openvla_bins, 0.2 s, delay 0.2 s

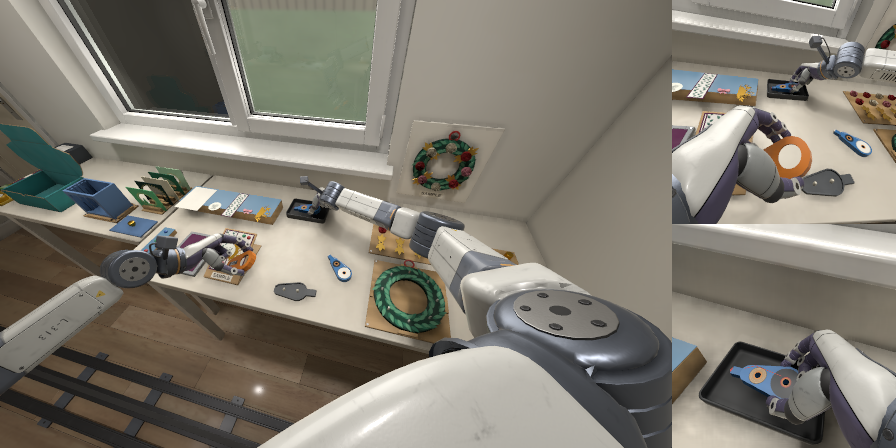R -94 -67 900, -50 52 69, 23 -70 68, 26, tips 15 18 124, 15 73 125, 7 45 63, -10 43 56, -22 42 51. L -244 95 589, 71 48 51, 1 72 -69, 52, tips 16 -12 124, 24 -79 126, 6 -79 125, -10 -43 56, -22 -42 50. Base. Head -28 46. Camera 1392, 0 -70 -72

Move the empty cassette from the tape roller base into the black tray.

128 128 128 128 128 128 79 128 121 129 128 135 129 128 128 128 128 128 128 128 128 128 128 128 128 128 128 128 96 128 128 128 128 128 128 128 128 128 128 128 128 128 128 128 128 128 128 128 128
